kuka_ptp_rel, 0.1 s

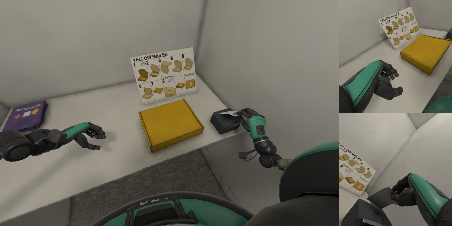R joints -30 76 -26 101 -92 -69 158, 396 -429 154, 90 -6 -43, 43 -1 90, 0, tips 15 43 124, 22 54 125, 4 54 125, -12 50 121, -28 51 109. L joints -12 79 -11 129 64 -37 37, 367 205 176, -10 -37 -93, -97 23 1, 30, tips 15 -24 125, 21 -70 126, 4 -69 125, -12 -70 122, -27 -73 109. Torso joints 372. Base. Head -11 49. Camera 86 -16 626, 63 -13 -77, -20 -98 0

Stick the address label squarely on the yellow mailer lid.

R: PTP_REL {A1 -0.43, A2 0.85, A3 0.27, A4 0.64, A5 0.81, A6 -0.05, A7 -0.43}
L: GRIP(30.2)
